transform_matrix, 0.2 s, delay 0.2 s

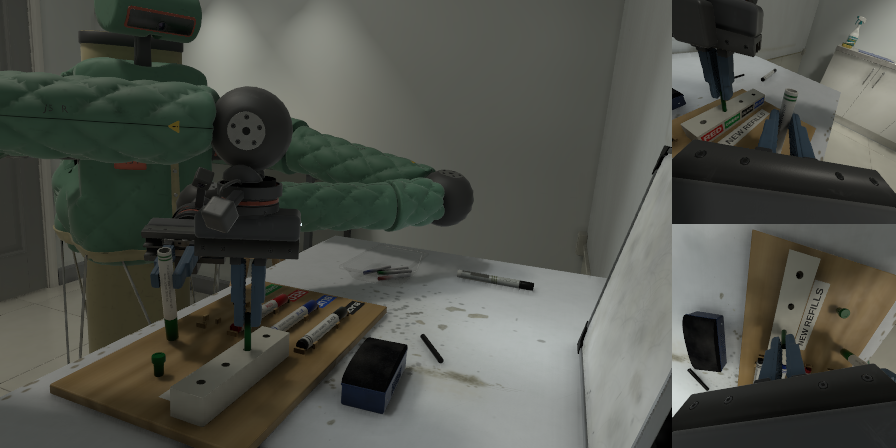R 829 5 88, 0 0 -100, -41 -91 0, 7. L 724 -64 107, 87 -43 -23, -44 -90 0, 15. Base. Camera 1359 -172 320, -86 46 -22, 46 89 5
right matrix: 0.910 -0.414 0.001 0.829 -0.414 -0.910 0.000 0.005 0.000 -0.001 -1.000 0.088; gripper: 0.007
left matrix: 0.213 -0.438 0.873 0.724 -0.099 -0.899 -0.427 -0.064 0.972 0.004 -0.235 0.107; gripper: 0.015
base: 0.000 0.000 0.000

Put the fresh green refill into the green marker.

right matrix: 0.910 -0.414 0.001 0.829 -0.414 -0.910 0.000 0.005 0.001 -0.001 -1.000 0.111
left matrix: 0.213 -0.438 0.873 0.724 -0.100 -0.899 -0.427 -0.064 0.972 0.004 -0.235 0.107; gripper: 0.000
